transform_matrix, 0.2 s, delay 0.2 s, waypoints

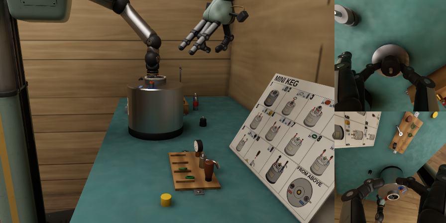R 534 -300 341, -8 20 -98, -94 -33 1, 23, tips 0 -21 129, 23 102 129, 0 19 131, -23 103 129. L 481 258 45, 1 0 -100, 87 49 1, 37, tips 0 29 144, 23 -89 140, 0 -25 146, -23 -89 140. Base. Camera 177 -1038 388, 27 92 -28, 96 -28 0
right matrix: 0.325 -0.942 -0.079 0.534 -0.920 -0.334 0.204 -0.300 -0.219 0.007 -0.976 0.341; gripper: 0.023; thumb: 0.000 -0.021 0.129; index: 0.023 0.102 0.129; middle: 0.000 0.019 0.131; ring: -0.023 0.103 0.129
left matrix: -0.491 0.871 0.007 0.481 0.871 0.491 0.002 0.258 -0.001 0.007 -1.000 0.045; gripper: 0.037; thumb: 0.000 0.029 0.144; index: 0.023 -0.089 0.140; middle: 0.000 -0.025 0.146; ring: -0.023 -0.089 0.140
base: 0.000 0.000 0.000

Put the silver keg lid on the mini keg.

right matrix: 0.317 -0.946 -0.072 0.534 -0.925 -0.325 0.195 -0.300 -0.208 0.005 -0.978 0.341; index: 0.023 0.103 0.130; middle: 0.000 0.020 0.131; ring: -0.023 0.102 0.130
left matrix: -0.491 0.871 0.008 0.480 0.871 0.491 0.003 0.258 -0.002 0.008 -1.000 0.064; gripper: 0.022; thumb: 0.000 0.005 0.136; index: 0.023 -0.083 0.143; middle: 0.000 0.009 0.131; ring: -0.023 -0.083 0.143
base: 0.000 -0.001 0.000
